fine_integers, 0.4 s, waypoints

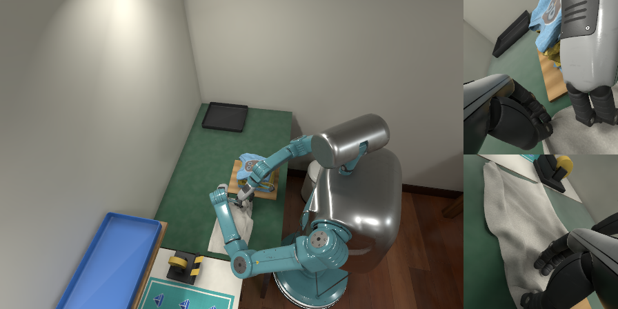R 432 7 16, -2 -2 -100, 60 80 -3, 39, tips 15 20 124, 21 73 125, 4 74 125. L 531 40 46, 0 1 -100, -45 89 1, 0, tips 16 -42 122, 20 -56 124, 4 -56 124. Base. Camera 198 575 1195, 28 -55 -78, -92 -40 -5
43227,679,1601,-9936,-29679,390,3897,1463,1952,12417,2123,7340,12504,409,7357,12496,53143,4026,4581,7318,-30547,-237,0,1556,-4211,12206,2013,-5562,12418,427,-5560,12397,0,0,0

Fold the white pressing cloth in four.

43206,646,1184,-9930,-29649,486,3431,1564,2529,12317,2124,7173,12501,409,7292,12492,53173,4026,4553,7317,-30541,-237,0,1698,-5194,11812,1989,-4764,12115,482,-5330,12288,8,3,-2
